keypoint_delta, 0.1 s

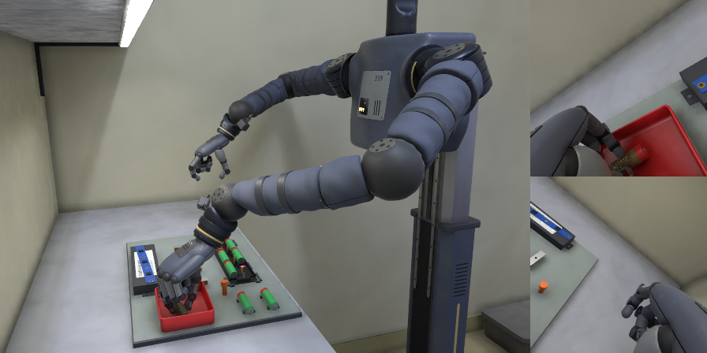R -170 323 1325, 0 100 0, -95 0 -31, 37, tips 15 11 113, 15 83 114, 7 44 74, -10 40 66, -21 39 60. L -167 439 785, 0 100 0, 89 0 46, 4, tips 15 -34 124, 16 -60 125, 7 -45 63, -10 -43 56, -22 -42 51. Base. Camera 477, 0 23 97, 100 1 0

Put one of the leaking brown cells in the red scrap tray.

R500500500505499501496499499t500499500i500500499m500500500r500500499l501500499 L500504500495499498503499502t502485495i502516495m500500500r500500500l500500500 B500500500
